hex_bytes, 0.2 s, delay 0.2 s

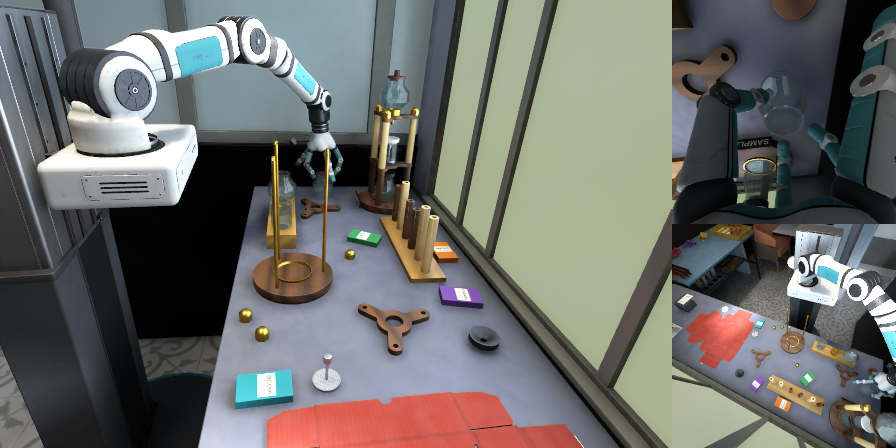R -29 441 1347, 9 99 5, 80 -10 59, 66, tips 0 -41 147, 113 -37 129, 24 33 146, -24 33 146, -111 -36 131. Base. Camera 531, 2 43 90, 100 -4 0

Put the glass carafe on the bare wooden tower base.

7FD8048067F680080894B800800800800800800800800800800800800800800800800800800
